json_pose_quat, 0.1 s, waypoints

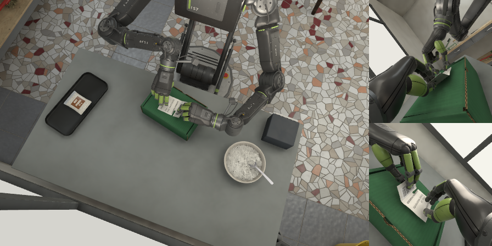R 499 -28 107, 25 2 -97, 96 10 25, 15, tips 15 32 125, 24 61 126, 6 62 126, -10 40 66, -21 39 60. L 519 52 104, 3 -74 -67, -2 67 -75, 0, tips 15 -41 124, 24 -53 125, 7 -52 125, -10 -43 56, -22 -42 51. Base. Camera 893 154 1134, -30 -7 -95, -34 94 4
{"right": {"position": [0.499, -0.028, 0.107], "rotation": [0.087, 0.666, 0.735, 0.091], "gripper": 0.015, "thumb": [0.015, 0.032, 0.125], "index": [0.024, 0.061, 0.126], "middle": [0.006, 0.062, 0.126], "ring": [-0.010, 0.040, 0.066], "little": [-0.021, 0.039, 0.060]}, "left": {"position": [0.519, 0.052, 0.104], "rotation": [0.011, -0.013, 0.913, -0.408], "gripper": 0.000, "thumb": [0.015, -0.041, 0.124], "index": [0.024, -0.053, 0.125], "middle": [0.007, -0.052, 0.125], "ring": [-0.010, -0.043, 0.056], "little": [-0.022, -0.042, 0.051]}, "base": [0.000, 0.000, 0.000]}

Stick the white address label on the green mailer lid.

{"right": {"position": [0.500, -0.029, 0.107], "rotation": [0.085, 0.668, 0.733, 0.095], "middle": [0.006, 0.061, 0.126]}, "left": {"position": [0.519, 0.051, 0.104], "thumb": [0.014, -0.049, 0.121], "index": [0.023, -0.050, 0.124], "middle": [0.006, -0.048, 0.124], "ring": [-0.009, -0.041, 0.057], "little": [-0.021, -0.041, 0.051]}, "base": [0.000, -0.001, 0.000]}
